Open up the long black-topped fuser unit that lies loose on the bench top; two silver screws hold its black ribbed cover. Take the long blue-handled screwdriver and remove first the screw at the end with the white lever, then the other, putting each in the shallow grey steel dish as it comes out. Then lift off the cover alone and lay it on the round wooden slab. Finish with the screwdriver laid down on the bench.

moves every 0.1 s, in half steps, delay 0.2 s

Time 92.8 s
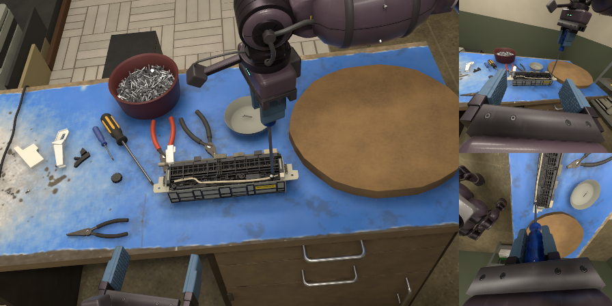C553 R500638371499600500474500597024e587587374 L461640314516500599599501484094e450654183

R501500504498608500500
R499498504498608500500
R500500500500608500500
R500500500500608500500
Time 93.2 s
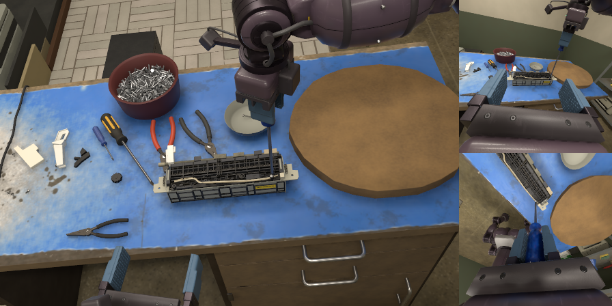C553 R500638371500600500552500585024e586586374 L460640314516500599599500484094e450655183

R503500503498608501500
R503500503498608501500
R502500499500608500500
R500500498500608500500e498494500
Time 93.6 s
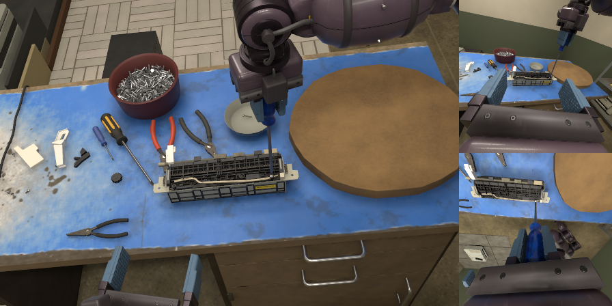C553 R500638372499600499598501520024e587587374 L460640314516500599599500484094e450655183

R500500500498608500500
R501500502498608500500
R502500500498608500500
R501500496500602500500
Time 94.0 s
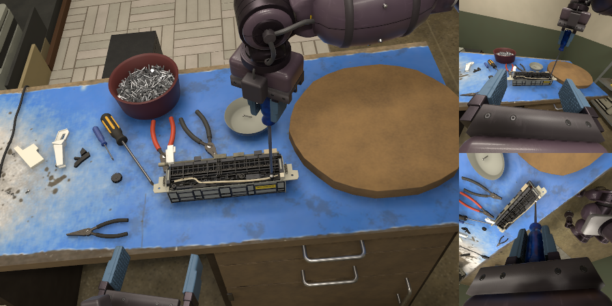C553 R500638371500600500582500443024e587587374 L461640314516500599599501484094e450655183

R500502498500564500500
R500504500
R500510502
R500514500500500500500
